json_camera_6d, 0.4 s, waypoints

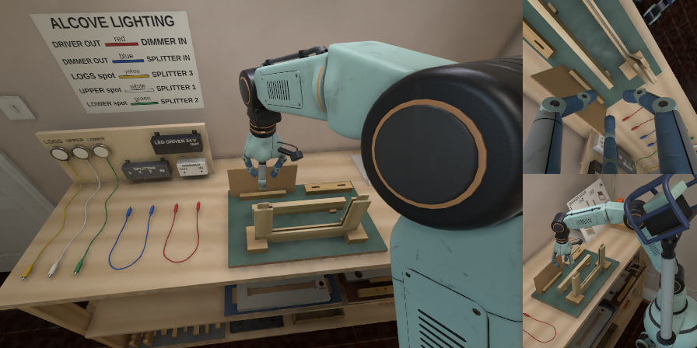R 7 7 616, 2 71 71, -90 33 -30, 43, tips 0 -30 147, 26 15 146, -26 15 146. Base. Camera 664, 0 -72 -69
{"arm": {"position": [0.007, 0.007, 0.616], "rotation": [0.442, 0.629, -0.640, -0.897, 0.325, -0.301], "gripper": 0.043, "thumb": [0.000, -0.030, 0.147], "index": [0.026, 0.015, 0.146], "middle": [-0.026, 0.015, 0.146]}, "base": [0.000, 0.000, 0.000]}

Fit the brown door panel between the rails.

{"arm": {"position": [0.006, -0.020, 0.657], "rotation": [-0.275, 0.668, -0.691, -0.961, -0.188, 0.201], "gripper": 0.044, "thumb": [0.000, -0.030, 0.147], "index": [0.026, 0.015, 0.146], "middle": [-0.026, 0.015, 0.146]}, "base": [0.000, 0.000, 0.000]}
